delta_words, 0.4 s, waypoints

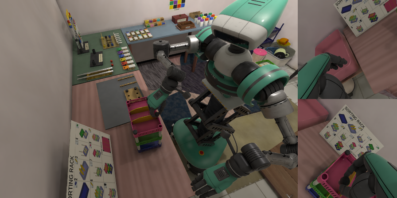R 15 611 430, 0 100 0, -87 0 -50, 9, tips 15 30 124, 16 62 125, 7 45 63, -10 43 56, -22 42 51. L 203 671 147, 0 100 1, 94 0 34, 96, tips 15 12 123, 21 -106 124, 4 -106 125, -13 -107 122, -28 -104 102. Base. Camera 907, -3 76 65, 100 4 0

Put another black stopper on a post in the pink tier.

R right 13 down 21 near 38 tipaway 0 close 9t501510497i501490497m500500500r500499500l501500500 L right 0 tipaway 0 B500500500
